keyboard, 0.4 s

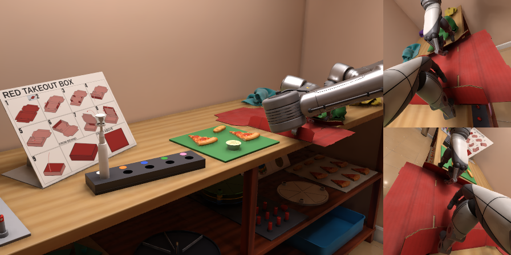R 537 453 1542, 0 100 1, -95 0 -32, 40, tips 12 5 121, 18 77 122, 7 47 77, -11 44 68. L 422 461 1432, 1 100 3, -38 4 -93, 29, tips 14 -16 123, 17 -76 124, 7 -47 81, -11 -43 71. Base. Camera 1360, 0 30 96, 100 0 0

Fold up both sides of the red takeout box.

R> x15 L> x16 thumb 1 -7 -2 middle 0 0 -1 ring 1 0 1
